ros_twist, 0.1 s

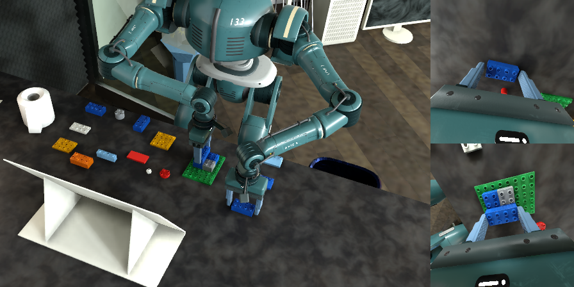R 369 61 49, 0 0 -100, 100 1 0, 62. L 496 246 22, 0 0 -100, 1 -100 0, 75. Base. Camera 1390 462 1169, -67 -24 -70, -37 93 4

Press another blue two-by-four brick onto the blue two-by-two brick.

right_twist: {linear: {x: 0.000, y: 0.000, z: -0.033}, angular: {x: 0.00, y: 0.00, z: 0.00}}
right_gripper: {position: 0.053}
left_twist: {linear: {x: 0.000, y: 0.000, z: 0.000}, angular: {x: 0.00, y: 0.00, z: 0.00}}
left_gripper: {position: 0.075}
cmd_vel: {linear: {x: 0.000, y: 0.000}, angular: {z: 0.00}}
